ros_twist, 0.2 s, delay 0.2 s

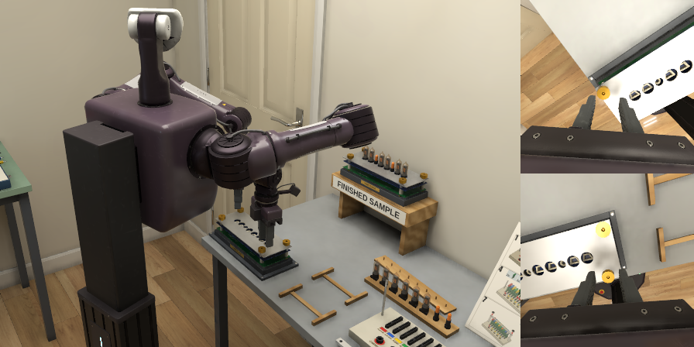R 333 -112 910, 0 0 -100, -43 -90 0, 36. L 453 101 909, 0 0 -100, -81 -58 0, 36. Base. Camera -716 -944 1741, 70 57 -42, 63 -77 1

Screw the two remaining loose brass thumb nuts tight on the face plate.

right_twist: {linear: {x: 0.036, y: -0.014, z: 0.009}, angular: {x: -0.02, y: -0.01, z: 1.85}}
right_gripper: {position: 0.036}
left_twist: {linear: {x: -0.030, y: 0.003, z: 0.012}, angular: {x: 0.00, y: 0.00, z: 1.84}}
left_gripper: {position: 0.036}
cmd_vel: {linear: {x: 0.000, y: 0.000}, angular: {z: 0.00}}
